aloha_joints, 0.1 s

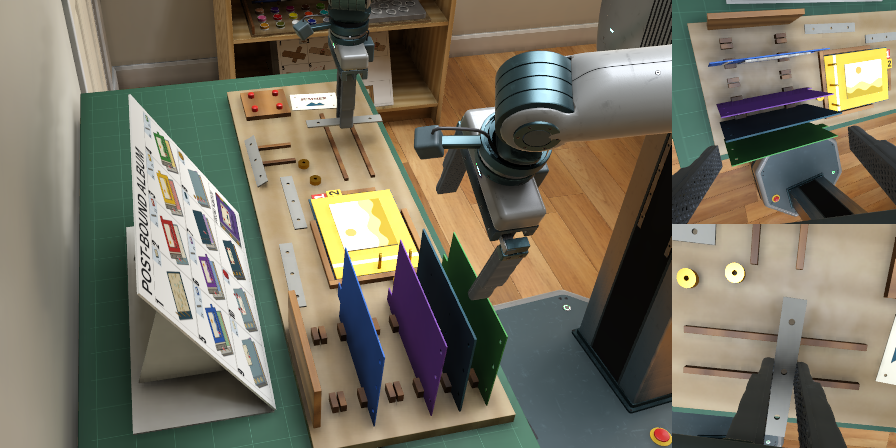R joints 72 52 -82 118 -103 90 73, 523 -265 76, 0 0 -100, -13 -99 0, 21. L joints -43 130 37 97 -42 67 -162, 585 326 304, -3 -35 -93, -8 -93 36, 128. Torso joints 753. Base. Camera 959 925 924, -25 -71 -66, -95 31 3
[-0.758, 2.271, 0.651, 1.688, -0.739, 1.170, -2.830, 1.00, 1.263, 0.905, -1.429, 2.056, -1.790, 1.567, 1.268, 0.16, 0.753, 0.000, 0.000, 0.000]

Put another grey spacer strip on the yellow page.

[-0.755, 2.269, 0.651, 1.689, -0.739, 1.171, -2.830, 1.00, 1.290, 0.711, -1.430, 2.009, -1.786, 1.617, 1.395, 0.00, 0.753, 0.000, 0.000, 0.000]
